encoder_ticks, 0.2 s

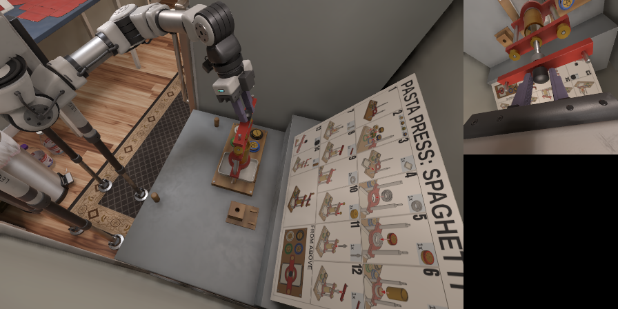R joints -72 100 69 98 84 83 -16, 785 161 330, 44 -10 -89, 24 97 1, 31. Torso joints 608. Camera 834 -251 753, -10 54 -84, 96 27 6
1228,3191,2834,3166,3002,2997,1868,31,608

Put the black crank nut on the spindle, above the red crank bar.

1242,3221,2857,3161,3009,3015,1761,37,608
